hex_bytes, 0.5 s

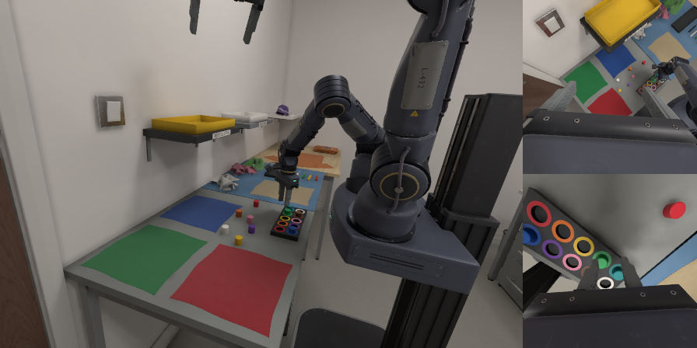R 129 408 933, 0 100 -1, -45 0 89, 37. L -96 -125 594, -26 82 51, 89 0 46, 110. Base. Camera 480, 3 31 95, 100 -8 0

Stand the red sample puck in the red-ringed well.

A66C137F77FF7F87FE95A8037FD804800800800000800800800
